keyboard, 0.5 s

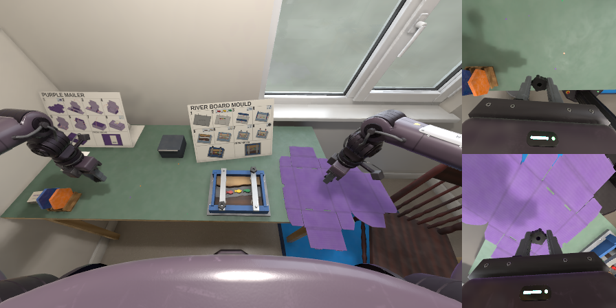R 405 561 310, 0 100 0, -76 0 -65, 31. L -535 549 304, 0 100 0, 99 0 -11, 31. Base. Head 0 52. Camera 696, 0 79 61, 100 0 0

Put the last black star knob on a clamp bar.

R> a42 r1 s14 q38 x13 L> d108 w18 q40 x13
